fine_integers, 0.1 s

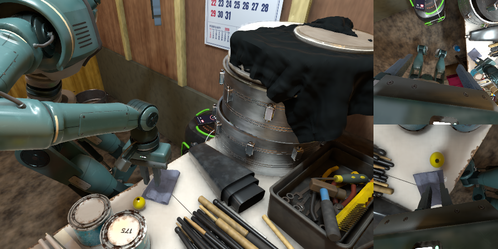R 279 -369 43, 1 -1 -100, -91 42 -1, 21. L 353 -1 387, 0 0 -100, 0 -100 0, 110. Camera 303 -801 516, 14 81 -57, 98 -19 -2
27879,-36867,4312,16846,-26494,214,2081,35252,-143,38686,31413,-9,-3,11000

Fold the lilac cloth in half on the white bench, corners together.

27630,-36903,3413,16761,-26356,-136,2081,35251,-140,38686,31412,-8,-2,11000
